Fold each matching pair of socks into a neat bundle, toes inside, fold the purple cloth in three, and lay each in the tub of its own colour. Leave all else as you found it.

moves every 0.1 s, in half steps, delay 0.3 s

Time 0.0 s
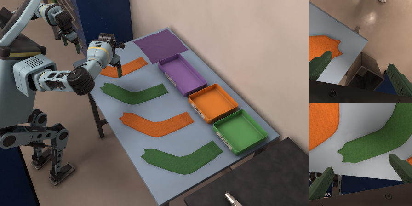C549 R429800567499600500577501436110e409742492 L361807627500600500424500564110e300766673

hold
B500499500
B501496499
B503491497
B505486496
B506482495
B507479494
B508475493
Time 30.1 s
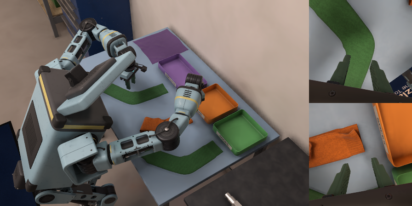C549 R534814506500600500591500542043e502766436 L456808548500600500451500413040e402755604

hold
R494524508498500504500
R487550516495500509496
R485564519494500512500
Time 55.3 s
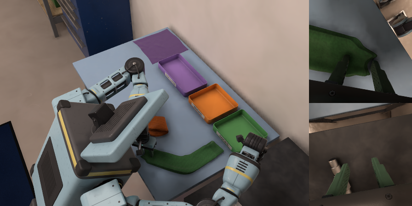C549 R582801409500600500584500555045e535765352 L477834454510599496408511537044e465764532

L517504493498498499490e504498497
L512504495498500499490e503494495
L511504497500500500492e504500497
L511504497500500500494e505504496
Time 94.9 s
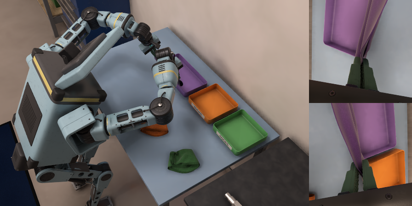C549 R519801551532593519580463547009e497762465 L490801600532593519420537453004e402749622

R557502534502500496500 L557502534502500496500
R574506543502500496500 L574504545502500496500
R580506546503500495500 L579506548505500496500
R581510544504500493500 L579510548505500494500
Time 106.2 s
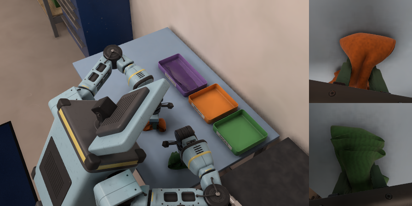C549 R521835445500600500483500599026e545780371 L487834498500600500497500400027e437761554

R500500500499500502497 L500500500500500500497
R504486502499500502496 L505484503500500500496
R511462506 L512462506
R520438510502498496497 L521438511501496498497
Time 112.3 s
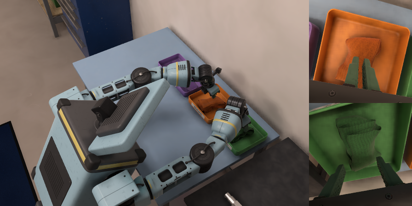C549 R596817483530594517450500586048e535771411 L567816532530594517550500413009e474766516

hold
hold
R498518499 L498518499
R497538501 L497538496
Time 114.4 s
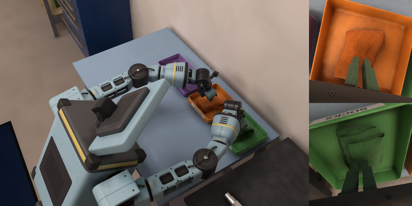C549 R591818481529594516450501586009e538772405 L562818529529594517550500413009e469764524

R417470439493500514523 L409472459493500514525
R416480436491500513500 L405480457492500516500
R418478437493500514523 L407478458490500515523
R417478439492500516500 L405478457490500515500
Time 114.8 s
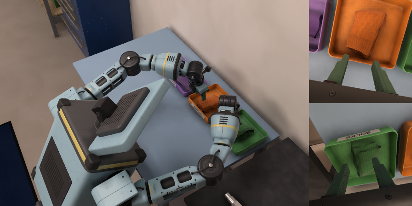C549 R574805469519597511450500586053e543764388 L544805521519597511550500413053e457752536

R417478439492500516521e504490453 L407478458493500514520
R420480441491500513500e500488457 L412478461493500514500e479488514
R428482447492500511513e500488462 L419480465492500511512e463484519
R439486457494500512500e497480467 L430484470493500510500
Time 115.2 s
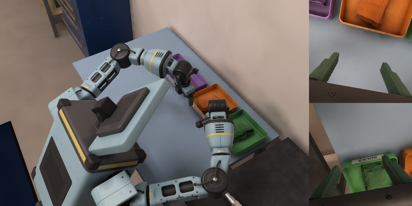C549 R556800456510599506449500586090e544763376 L523800512510599506550500413091e447747543

R450486465494500511500e494470472 L445486476494500508500
R473494479e497484485 L469494486496500507500
hold
R500500500
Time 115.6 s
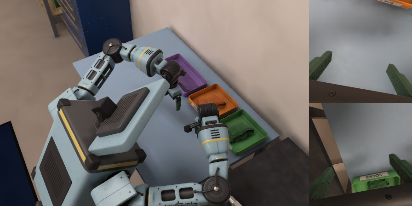C549 R542796445502600501449500586110e544758369 L506796505502600501550500413110e439744547

hold
hold
hold
hold
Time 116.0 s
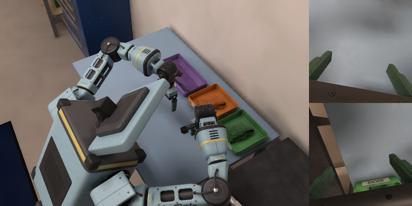C549 R540796443500600500450500586110e544758368 L504796504500600500550500414110e439744547

hold
hold
hold
hold
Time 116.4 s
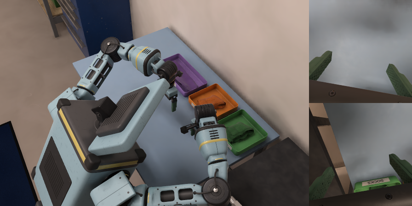C549 R540796443500600500449500586110e544758368 L504796504500600500550500413110e439744547

hold
hold
hold
hold
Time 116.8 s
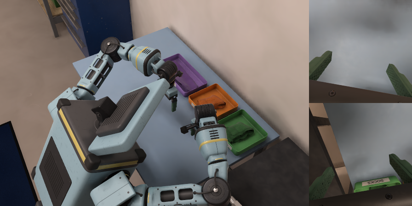C549 R540796443500600500449500586110e544758368 L504796504500600500550500413110e439744547

done
